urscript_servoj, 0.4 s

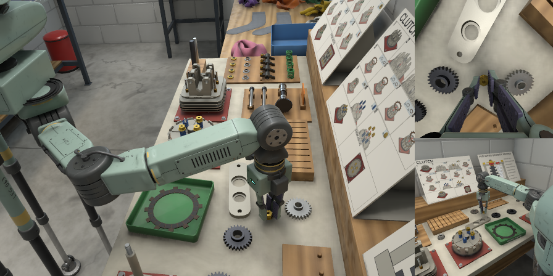R joints 49 97 -82 69 -86 100 -107, 829 -158 35, 0 0 -100, 80 60 0, 16. Torso joints 595. Base. Camera 831 -716 691, -18 77 -61, 98 16 -9
servoj([0.8588, 1.7001, -1.4298, 1.1958, -1.4996, 1.7491, -1.8628])
rq_move(221)
set_torso([0.595])
set_base([0.000, 0.000, 0.0000])

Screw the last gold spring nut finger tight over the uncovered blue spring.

servoj([0.9165, 1.7862, -1.3999, 1.3916, -1.3863, 1.7722, -2.0162])
rq_move(254)
set_torso([0.596])
set_base([0.000, 0.000, 0.0001])
